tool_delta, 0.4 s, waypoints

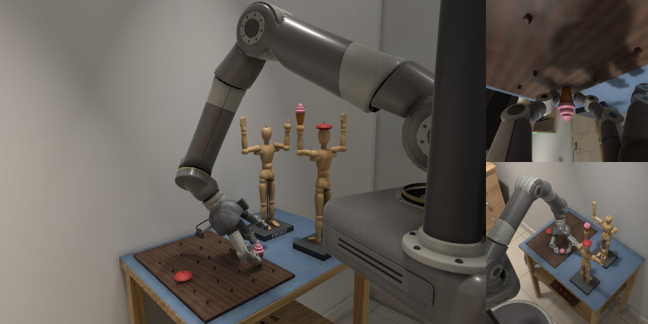R 25 415 835, 58 82 -2, 11 -5 99, 24, tips 0 -25 176, 30 121 160, 0 22 178, -30 123 158. Camera 454, -1 19 98, 100 3 0

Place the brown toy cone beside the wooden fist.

R500500500500500500479t500503500i500503497m500497500r500502498
